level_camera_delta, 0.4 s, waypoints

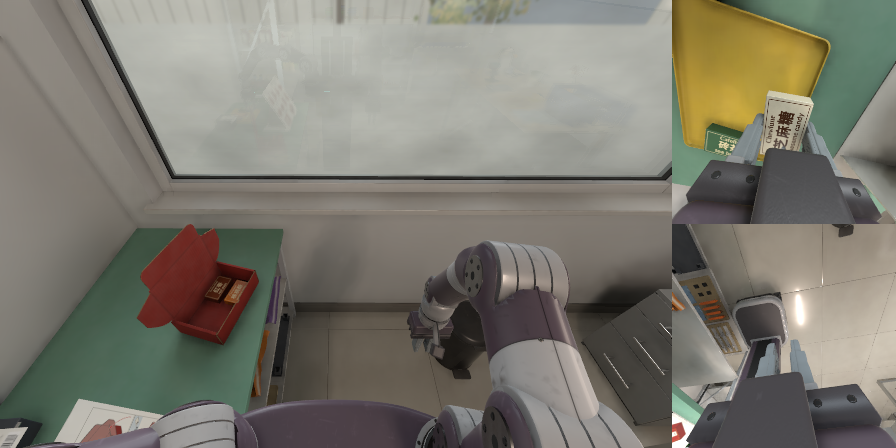R 231 733 291, -2 99 -12, 100 2 0, 20. L -682 797 -125, 0 100 0, 99 0 11, 54. Base. Camera 871, 0 69 72, 100 0 0

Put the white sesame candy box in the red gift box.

R500500501501500499500 L510420540500501500493 B500500500
